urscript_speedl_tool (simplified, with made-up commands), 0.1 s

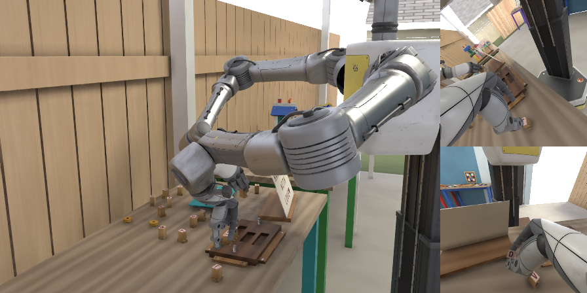R 73 440 1381, 44 82 38, 65 0 -76, 7, tips 16 34 134, 18 65 135, 7 48 68, -12 47 60. L 6 431 948, 0 100 0, -52 0 -85, 25, tips 14 -22 134, 16 -80 135, 7 -47 80, -11 -43 71. Base. Camera 543, 0 21 98, 100 1 0

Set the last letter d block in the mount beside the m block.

right: speedl(in_tool([-0.200, 0.175, -0.138, 0.39, -0.01, -0.55]), a=5)
right: rq_move(255)
right: set_thumb([0.000, 0.000, 0.000])
right: set_index([0.000, 0.000, 0.000])
right: set_middle([0.000, 0.000, 0.000])
right: set_ring([0.000, 0.000, 0.000])
left: speedl(in_tool([0.000, 0.000, 0.000, 0.00, 0.00, 0.00]), a=5)
left: rq_move(194)
left: set_thumb([0.000, 0.000, 0.000])
left: set_index([0.000, 0.000, 0.000])
left: set_middle([0.000, 0.000, 0.000])
left: set_ring([0.000, 0.000, 0.000])
set_base([0.000, 0.000, 0.00])
